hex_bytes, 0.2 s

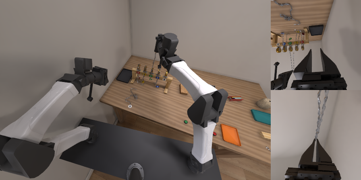R 154 308 611, -1 -5 100, -100 0 -1, 6. L -200 451 405, 26 60 76, -94 -2 34, 28. Camera 1497, 0 81 59, 100 0 0

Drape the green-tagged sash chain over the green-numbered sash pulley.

9D77C584A80D9287F9FFF8008008008008008009F0
